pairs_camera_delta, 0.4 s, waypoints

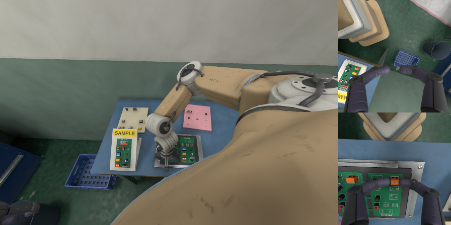R -10 241 626, 0 60 80, -100 -3 3, 16, tips 0 -17 129, 0 16 130. L -417 299 349, 0 61 79, -93 30 -23, 19, tips 0 18 130, 0 -17 130. Base. Head -40 53. Camera 659, 0 -61 -80

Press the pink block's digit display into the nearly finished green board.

R: position x=+0 y=+0 z=-1 grip=+27 thumb thumb_x=+0 thumb_y=-13 thumb_z=+0 index index_x=+0 index_y=+14 index_z=+0 | L: position x=+0 y=+0 z=+0 grip=+1 thumb thumb_x=+0 thumb_y=+0 thumb_z=+0 index index_x=+0 index_y=+0 index_z=+0 | base forward=+0 left=+0 turn_left=+0.0 | head pan=+0.1 tilt=+0.0
